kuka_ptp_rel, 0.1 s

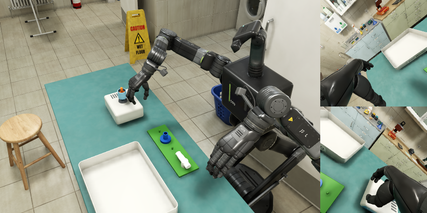R joints 123 57 -93 114 -101 80 -123, 504 -231 159, 0 0 -100, 100 2 0, 43, tips 15 18 125, 23 76 126, 7 75 126, -10 41 65, -22 39 59. L joints 131 63 -75 94 89 -102 31, 469 355 316, 0 0 -100, -100 0 0, 96, tips 15 12 123, 21 -106 124, 4 -106 125, -13 -107 122, -28 -104 102. Torso joints 199. Base. Camera 881 754 966, -34 -70 -63, -89 45 -1

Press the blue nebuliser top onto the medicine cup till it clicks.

R: PTP_REL {A1 -0.60, A2 -2.59, A3 0.09, A4 1.75, A5 -1.04, A6 0.74, A7 4.35}
